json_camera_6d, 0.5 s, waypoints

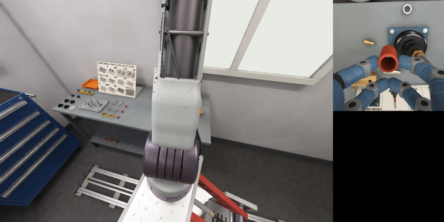R 80 -66 747, 1 68 73, -97 -17 17, 21, tips 19 -19 146, 18 19 146, -18 5 146, -18 -6 146. Base. Camera 1518, 0 -69 -72
{"arm": {"position": [0.080, -0.066, 0.747], "rotation": [-0.242, 0.709, -0.663, -0.970, -0.172, 0.171], "gripper": 0.021, "thumb": [0.019, -0.019, 0.146], "index": [0.018, 0.019, 0.146], "middle": [-0.018, 0.005, 0.146], "ring": [-0.018, -0.006, 0.146]}, "base": [0.000, 0.000, 0.000]}

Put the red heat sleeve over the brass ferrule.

{"arm": {"position": [0.023, -0.119, 0.746], "rotation": [-0.241, 0.708, -0.664, -0.970, -0.175, 0.166], "gripper": 0.007, "thumb": [0.019, -0.010, 0.142], "index": [0.018, 0.006, 0.141], "middle": [-0.018, -0.010, 0.139], "ring": [-0.018, 0.009, 0.139]}, "base": [0.000, 0.000, 0.000]}
